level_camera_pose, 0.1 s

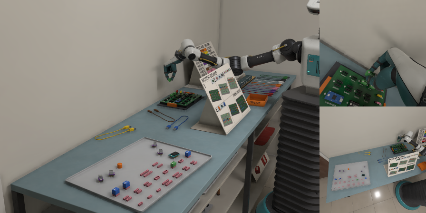R 61 571 2259, -1 100 -1, -88 0 48, 2, tips 16 34 124, 16 58 126, 7 45 63, -10 43 56, -22 42 51. Base. Camera 722, 0 31 95, 100 0 0
R515643815499600499412500548002t500500500i500500500m500500500r500500500l500500500 B500500500

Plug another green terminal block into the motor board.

R514657814498600500413499549000t501513496i502487495
